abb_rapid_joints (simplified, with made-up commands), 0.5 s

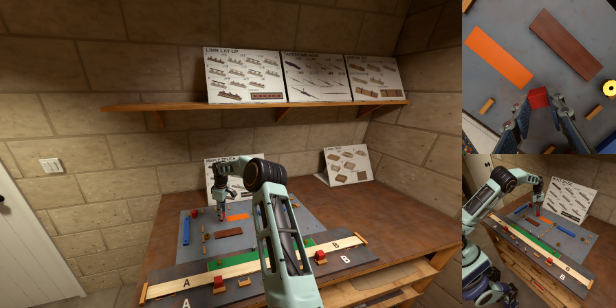R joints 13 56 27 67 -25 63 -42, 658 13 59, 0 0 -100, -83 55 0, 29. Torso joints 418. Base. Camera 11 114 691, 90 -21 -39, -23 -97 0
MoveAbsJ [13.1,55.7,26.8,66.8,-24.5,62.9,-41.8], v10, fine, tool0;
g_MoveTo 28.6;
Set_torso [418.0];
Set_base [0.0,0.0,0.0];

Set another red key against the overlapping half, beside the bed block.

MoveAbsJ [17.7,45.3,27.3,73.6,-20.5,66.2,-39.5], v200, fine, tool0;
g_MoveTo 17.8;
Set_base [-0.1,0.0,0.0];
